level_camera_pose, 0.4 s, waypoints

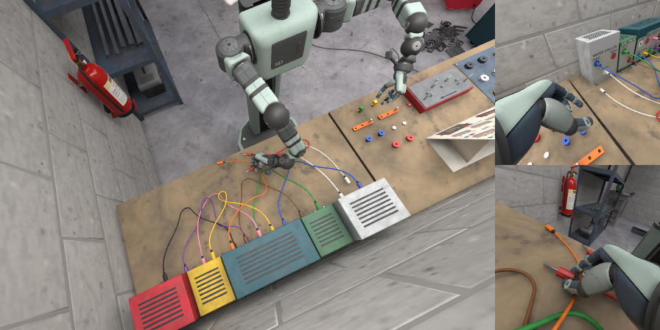R -56 1081 390, -52 80 -29, -54 -4 84, 6, tips 15 25 105, 13 51 106, 5 37 62, -8 34 55. L 484 841 585, -55 81 -20, -33 1 94, 12, tips 12 -22 104, 13 -57 105, 6 -36 62, -8 -34 55. Base. Camera 1092, -7 93 35, 100 8 0
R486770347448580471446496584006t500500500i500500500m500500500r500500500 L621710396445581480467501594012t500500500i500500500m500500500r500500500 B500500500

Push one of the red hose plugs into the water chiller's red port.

R486764347448581471446496584000t500516494i502485494m500500497r500500497 L621710396445581480467500594012
